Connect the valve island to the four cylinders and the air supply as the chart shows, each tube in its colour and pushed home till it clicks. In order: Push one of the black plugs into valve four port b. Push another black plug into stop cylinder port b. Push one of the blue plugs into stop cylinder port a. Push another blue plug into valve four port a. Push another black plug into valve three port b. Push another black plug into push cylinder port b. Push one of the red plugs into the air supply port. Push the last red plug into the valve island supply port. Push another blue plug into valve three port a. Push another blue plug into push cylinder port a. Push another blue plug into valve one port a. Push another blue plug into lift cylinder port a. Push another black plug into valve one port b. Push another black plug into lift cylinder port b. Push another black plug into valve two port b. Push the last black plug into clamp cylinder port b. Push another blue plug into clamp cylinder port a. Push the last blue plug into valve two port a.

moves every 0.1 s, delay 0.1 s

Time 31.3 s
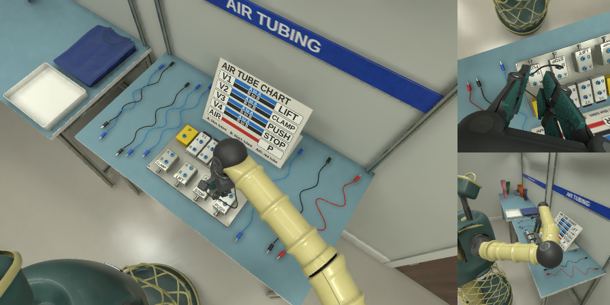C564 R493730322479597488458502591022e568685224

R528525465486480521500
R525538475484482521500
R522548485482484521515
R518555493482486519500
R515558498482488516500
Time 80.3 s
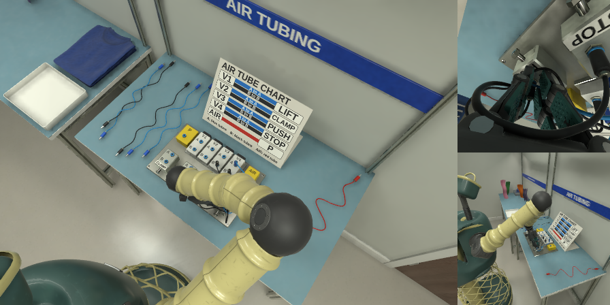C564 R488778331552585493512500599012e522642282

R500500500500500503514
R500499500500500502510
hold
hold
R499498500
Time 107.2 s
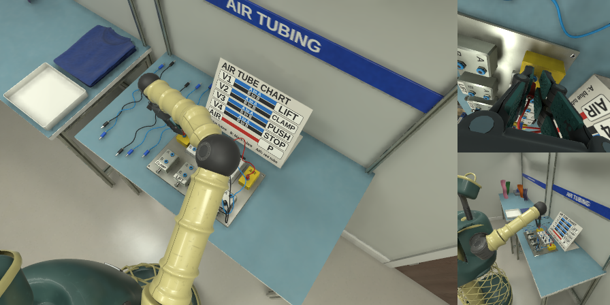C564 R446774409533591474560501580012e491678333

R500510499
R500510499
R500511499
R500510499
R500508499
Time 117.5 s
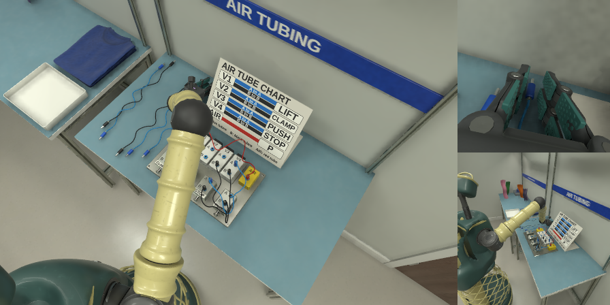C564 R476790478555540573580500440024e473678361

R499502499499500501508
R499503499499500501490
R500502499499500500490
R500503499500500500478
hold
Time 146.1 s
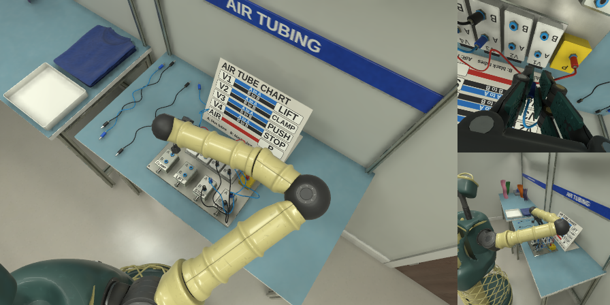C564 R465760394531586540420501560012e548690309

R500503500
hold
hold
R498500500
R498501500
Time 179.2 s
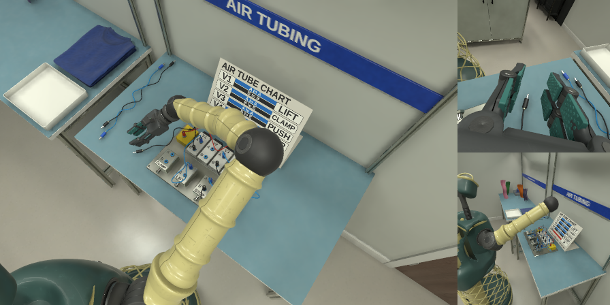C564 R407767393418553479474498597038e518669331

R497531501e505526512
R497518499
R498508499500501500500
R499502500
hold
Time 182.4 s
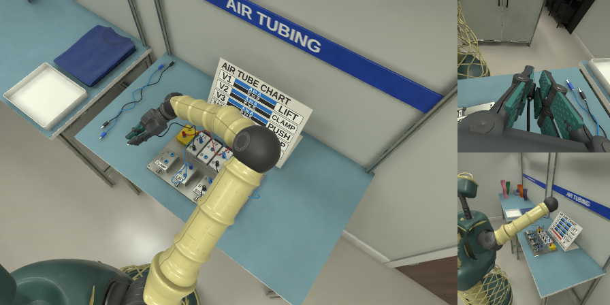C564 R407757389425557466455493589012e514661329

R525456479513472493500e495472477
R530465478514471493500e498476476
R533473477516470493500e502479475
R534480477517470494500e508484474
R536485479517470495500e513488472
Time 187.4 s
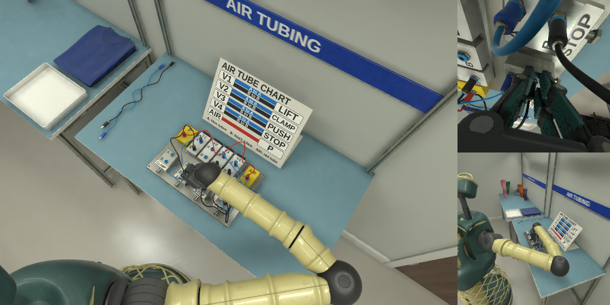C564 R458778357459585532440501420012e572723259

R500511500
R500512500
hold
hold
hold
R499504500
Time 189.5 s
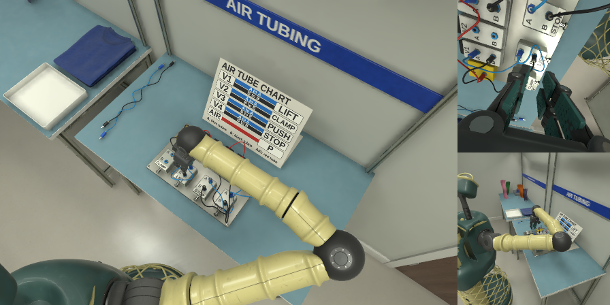C564 R457745358479597510444496417023e561686275

R488462510488494484500
R487462512487494483500
R486463515487493483500e446449536
R485465517488492482500e444456536
R485467519489490481500e440460537
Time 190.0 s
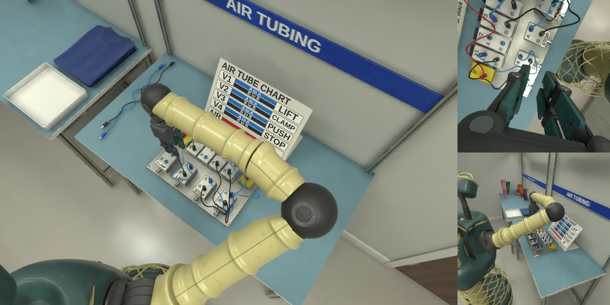C564 R452724365508599486452492413023e537655293

R485469523490489480500e438465536
R488476534493485481500e442475536
R493486545496481484500e444479529
R502505552502479492500e463488519
R507520555506478499500e488505516
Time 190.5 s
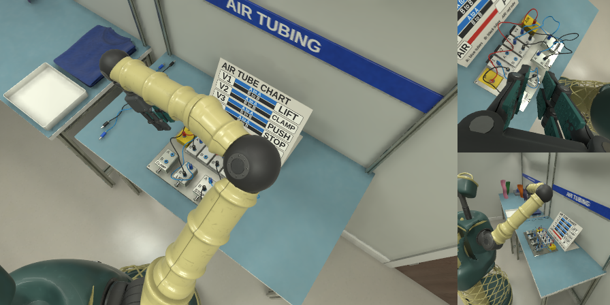C564 R446710381543587478471490405023e507638312

R510528556507478503500e504518519
R506530558507478503500e505522521
R500527558506479500500e496519524
R493523558506479496500e485515527
R488519559506479492500e474511529
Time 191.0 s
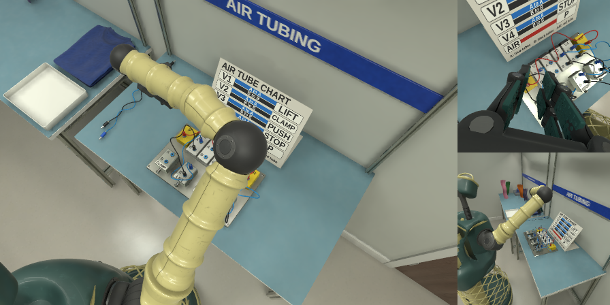C564 R449723411546589504510499400023e503646324

R485517559506480489500e467510529
R482515559507481487500e462509528
R479514559508481486500e459510527
R477514557509482486500e459511526
R477516557510483486500e460514525
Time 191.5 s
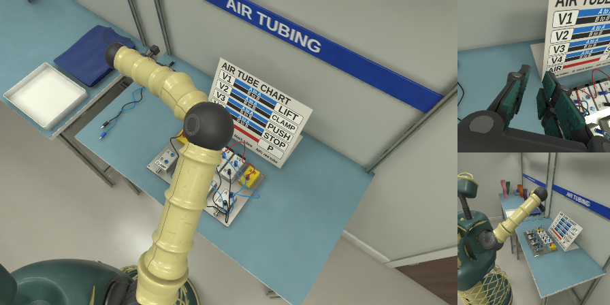C564 R440733446558575532547502412023e480653343

R479519556511484486500e462517524
R479522555511484487500e463522524
R480525554510486489500e466526524
R481529553509487490500e468532525
R484533551508488492500e471536524
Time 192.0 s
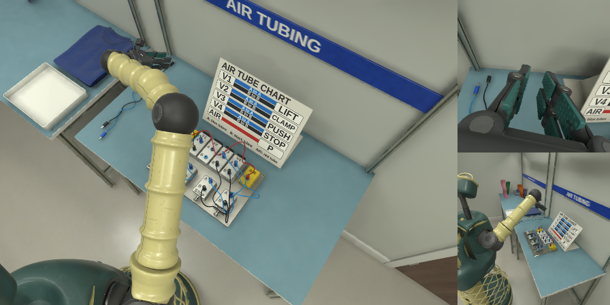C564 R430743473561555557567502426023e463663354

R486537549507490494515e473541523
R489539547505492495500e476546522
R490542544504492496500e477548521
R493543539503494498500e480548517
R496540533502495499500e482545514
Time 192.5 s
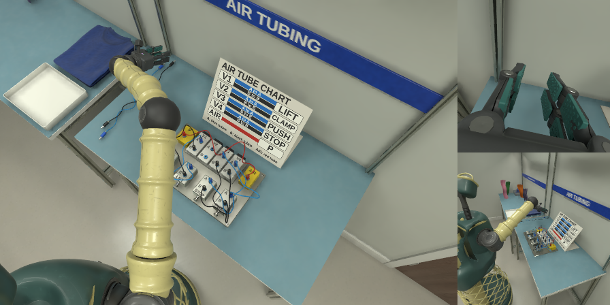C564 R423765502556543571578500438038e446691369

R499534524502496499500e488538510
R501525515
R502516507
R502507503
hold
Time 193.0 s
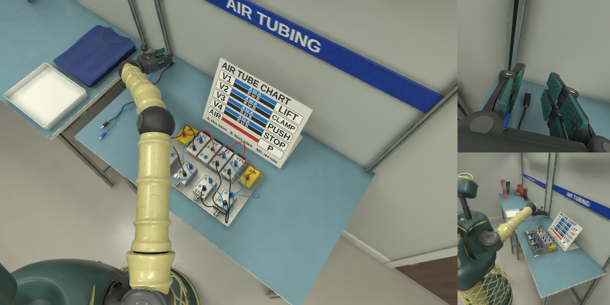C564 R423779512554541574581500441038e441704372

hold
hold
R501505501500500500492
R503511502500500500490
R504518503
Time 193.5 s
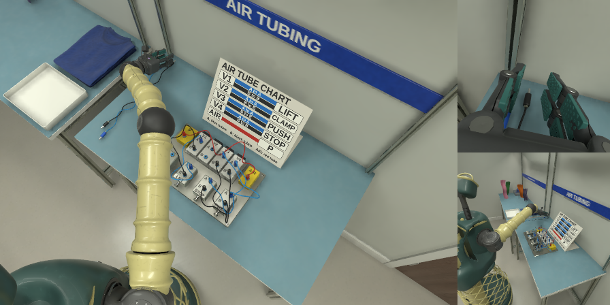C564 R424781512554541574581500441027e441706373

R504519504500500500497
R502517502e501515502
R501514500
R501510500
R499508500
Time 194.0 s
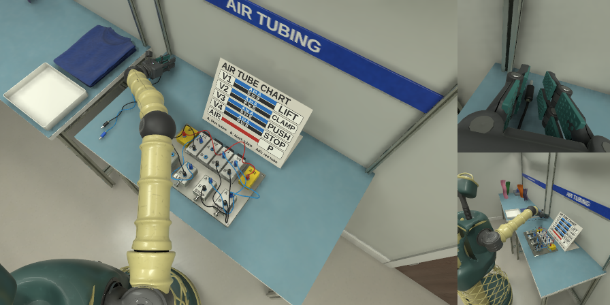C564 R426789513554541574581500441024e441712374

hold
R499502500499499500503
hold
R499502499500500500490
R499502499500500500490
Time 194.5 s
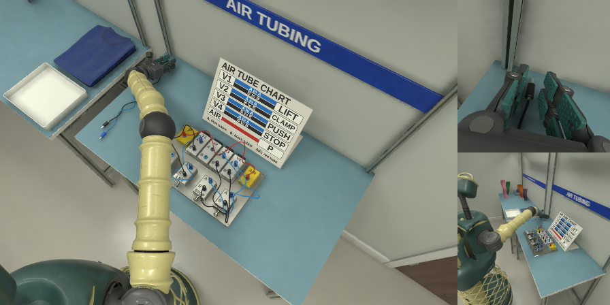C564 R426790513554541574581500441027e441713374

R499502500500500500490
R500502500499500500482
hold
hold
hold
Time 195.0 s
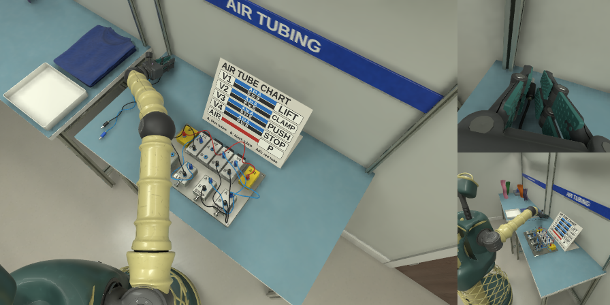C564 R425791513554541574581500441013e440713374

hold
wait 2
R501495498500501500500
R502486497500502501500
R504468491499505502500
R507454483498508503500e512464494
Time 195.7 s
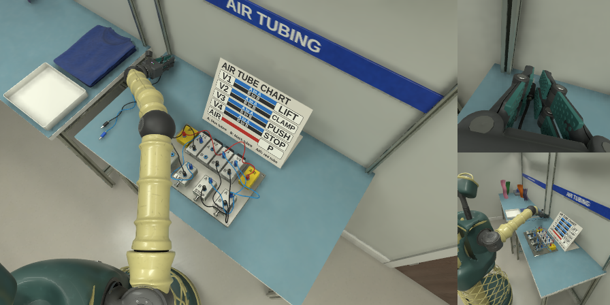C564 R426785512556542572579501439012e441707373

R511446475498512505500e517459492
R514448469497515506500e518458489
R514451465497517507500e516460488
R517453460497519508500e518462487
R518457457498519508500e519464486
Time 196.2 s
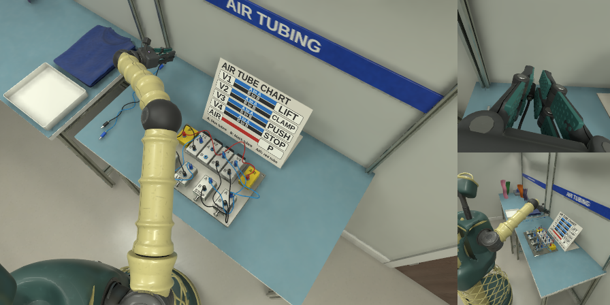C564 R432760497566550557563506422012e449689368

R520460454498520508500e521465484
R519465452498520508500e523468483
R519468450499520508500e526471482
R520472447500521508500e528473481
R521475446500521509500e531475480
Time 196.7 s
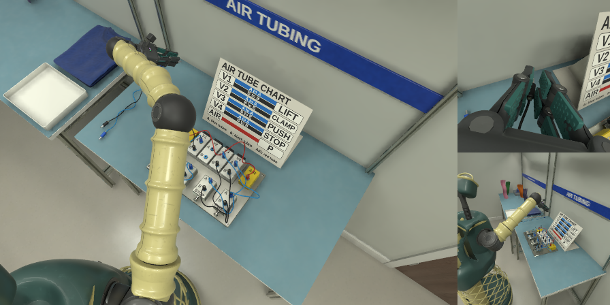C564 R443739468573562530528513405012e466667356

R521478444500521509500e533476478
R520480443500521509500e535479477
R520483443501521509500e537481476
R520486443502522510500e531475471
R520488443502522510500e527472467
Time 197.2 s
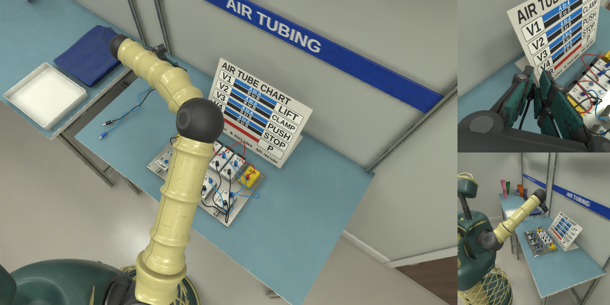C564 R453730437568573506489519402012e484654342

R519488442503523510500e533478466
R519490443504524511500e541487467
R520493445504526512500e545493466
R519496448505527513500e546497465
R516497451506527513500e547500462
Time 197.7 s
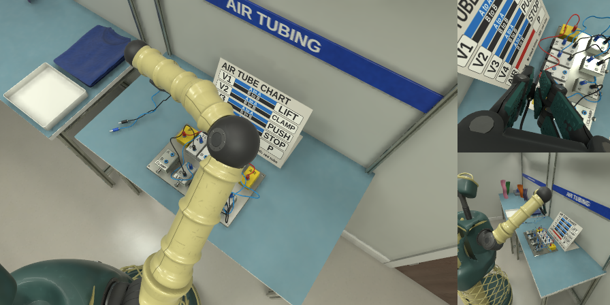C564 R463725408549586488444520419012e506646323

R514498455507528513500e546503461
R513501460509528513500e546507460
R511505465511528513500e546511459
R509508469512528513500e547517459
R507511474514527512500e546524462
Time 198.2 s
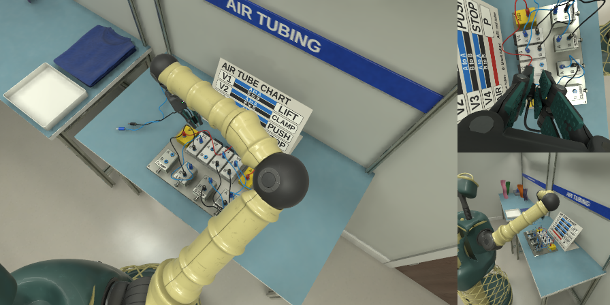C564 R468726388524596487411516456012e525649305

R506514478515527510500e542525463
R505518482517526508500e536522464
R503523485519525506500e531521466
R502530487521524504500e527522471
R502536490521522502500e525527480
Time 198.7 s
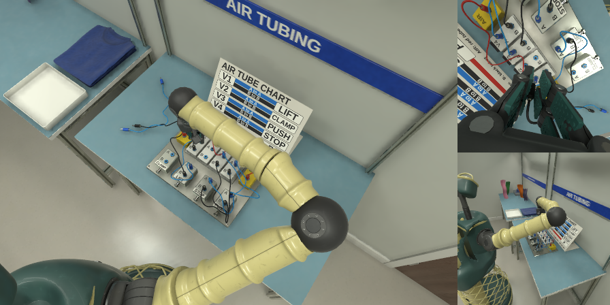C564 R471739377508598516401506512012e548663282

R501541493519519501500e517524491
R500545496517515500500e509517500
R499538498512510499500e503510506
R499529499507505499500e501507508
R500519500e499505507
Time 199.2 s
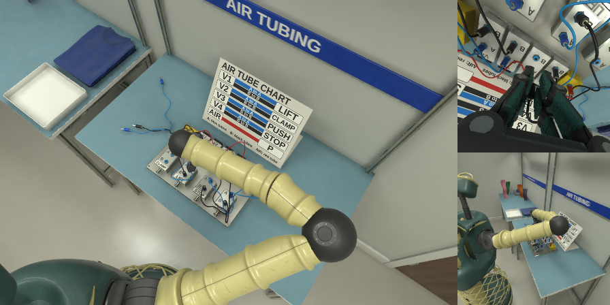C564 R471759375515591538407500536012e553671282

R501509500
R500503500
hold
R499500500
hold
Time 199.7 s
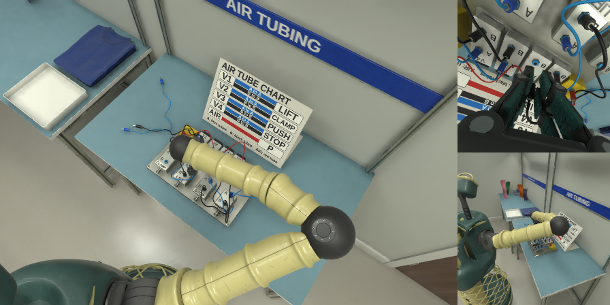C564 R472762375515591538407500537012e553672283

hold
R500506499
R500513499
R500517500
R499518500
R499515499
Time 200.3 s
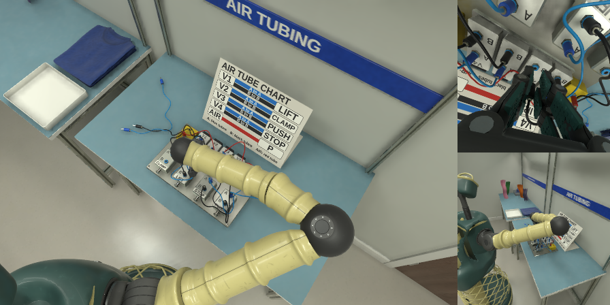C564 R472768375515591538407500537012e552673286

R499511499
R500508500e501506503
R500507500
R500507500
R499505500
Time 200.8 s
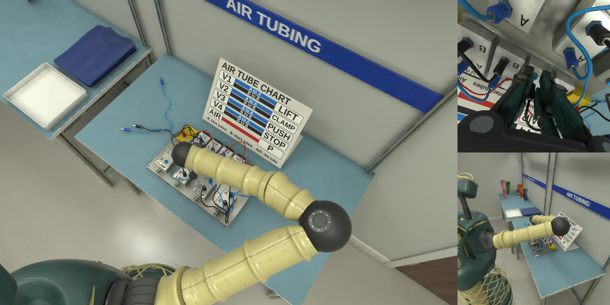C564 R472773375515591538407500537012e553675287

hold
R500502500
hold
hold
R500504500
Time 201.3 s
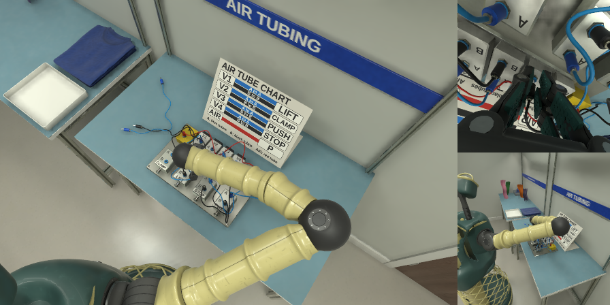C564 R472774375515591538407500536012e553675288

R500508500
R500510500
R500510500
R500511500
R500510500
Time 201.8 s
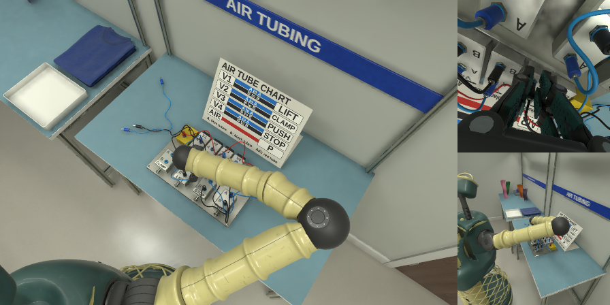C564 R472777375516591540407500537012e552676289

hold
hold
R500504500
R500500500497500501514
R500500500498500500510
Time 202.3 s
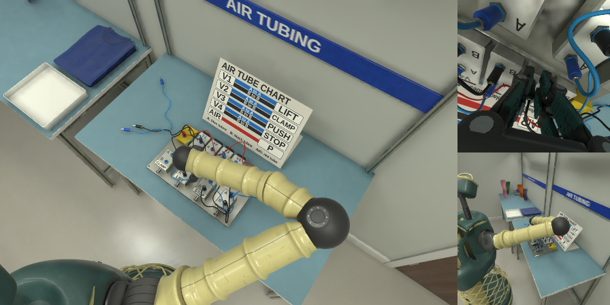C564 R472777375515591539407500537012e552676289

R500500499499500500500
hold
R499497500
R499493499
R499484498e504499492
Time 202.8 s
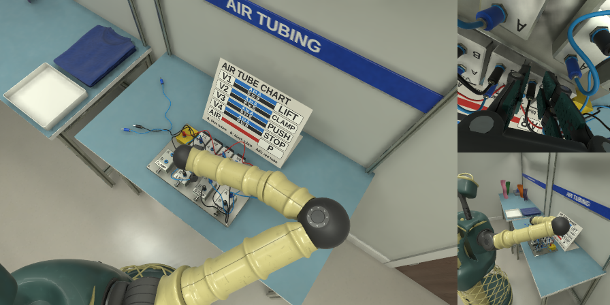C564 R472777375515591538407500537023e552675289

R499466497500500502500e506498482
R499450498499500504500e507495474
R499440500498501505500e510500474
R499437503498501506500e513514481
R500437505497501508500e513521489
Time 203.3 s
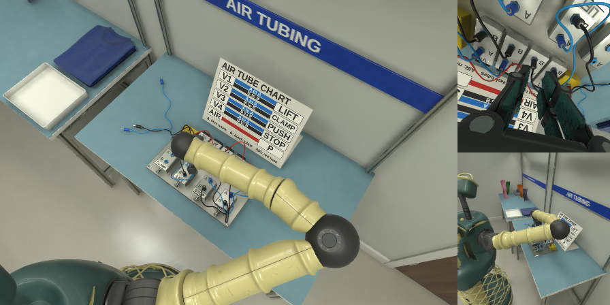C564 R471750374509593537407494537023e557677277

R499438506495502510500e508517497
R493438507492503514500e501506504
R485442507489504517500e494493508
R474455506485506520500e489484514
R463472506482509523500e486484521
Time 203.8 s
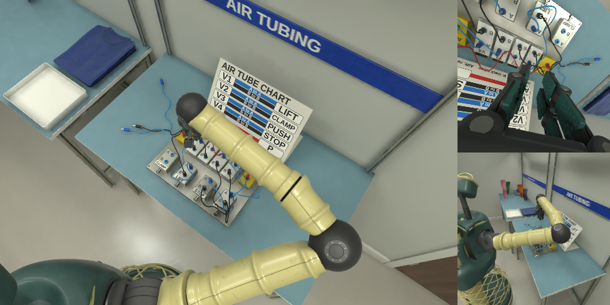C564 R466719377484596521415476546023e557678279

R454490509481512524500e485488526
R448504511482514522500e485493530
R445511515483516520500e481490532
R444515520484518518500e478488533
R445517525485519516500
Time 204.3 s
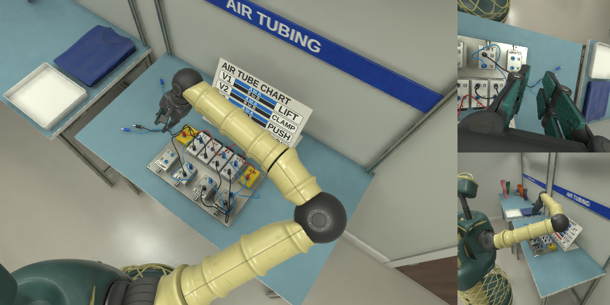C564 R439720385451587500443467575023e547671295

R446519528487520515500
R449521531488522514500
R452524532488523514500e479504534
R456529533488523514500e483511533
R462535534489522514500
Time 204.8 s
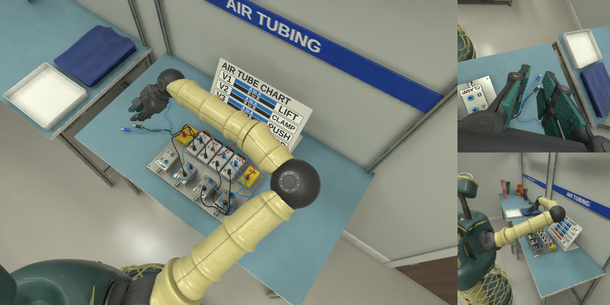C564 R415730400433574503480477595023e537668310

R470543532491521515500
R478550530492520515515
R486556527493517513500e501543526
R493558523494514511500
R497557518496511510500
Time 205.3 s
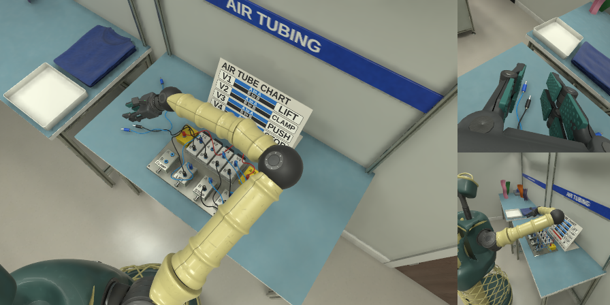C564 R402758417419556519519495598038e532687329

R498552514497508508500
R497543509498505505500
R496533505499503503500
R497519503
R498509501
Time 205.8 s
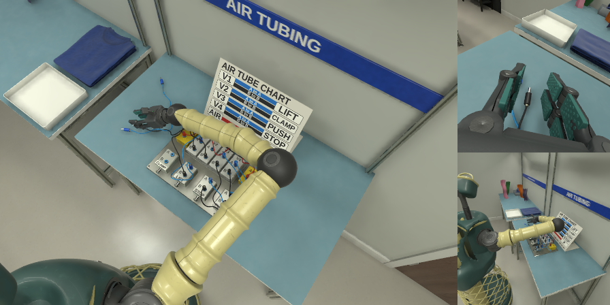C564 R401777422416550523527500596038e533702334

R499503500
hold
hold
hold
R498505501500499500492
R497511502500498500490e498513505
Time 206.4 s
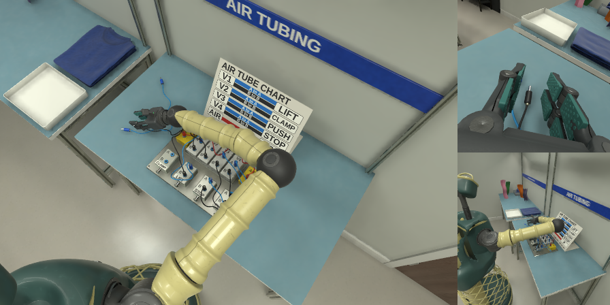C564 R401779422416550524527500596038e532705336

R495516503500498500500e498517506
R495518503500498500497
R497518501500498500500
R498514500
R499510500
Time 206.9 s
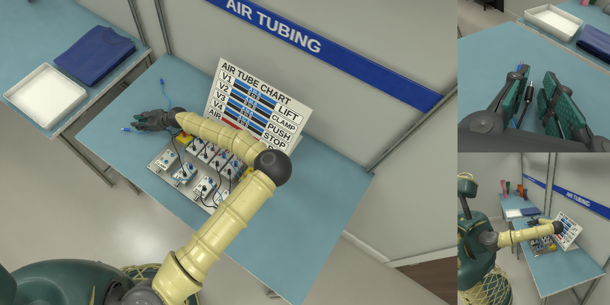C564 R399787424416550520524500597024e531713339

R500507500
R500504500
R500501500500500500497
hold
R500502500500500500496
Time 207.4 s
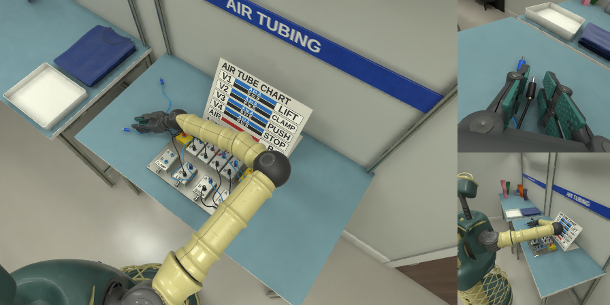C564 R399790424415549520524500597024e531715339

R500501500500500499490
R499501500500500499490
R499501500500501500486
hold
hold
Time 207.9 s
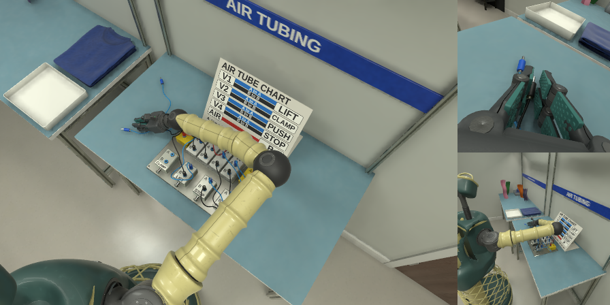C564 R399790424416549521524500597013e531714339

hold
R499495500500499499500
R500486499500498499500
R501468496500495496500
R503454492500491493500e494457495
